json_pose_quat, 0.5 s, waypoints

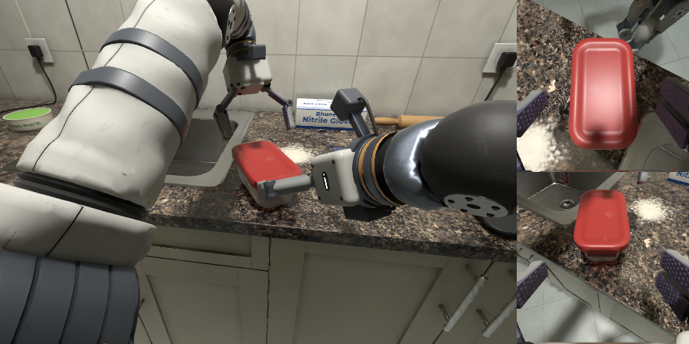R 319 282 102, 20 80 -56, 97 -25 -1, 120. L 357 435 113, -16 -57 -80, -97 26 0, 120. Camera 80 72 304, 51 68 -52, 80 -60 0
{"right": {"position": [0.319, 0.282, 0.102], "rotation": [0.291, -0.697, -0.541, -0.369], "gripper": 0.120}, "left": {"position": [0.357, 0.435, 0.113], "rotation": [0.250, 0.580, -0.752, 0.189], "gripper": 0.120}}

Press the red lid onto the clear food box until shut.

{"right": {"position": [0.319, 0.281, 0.106], "rotation": [0.284, -0.700, -0.545, -0.364]}, "left": {"position": [0.358, 0.439, 0.116], "rotation": [0.254, 0.578, -0.750, 0.198]}}
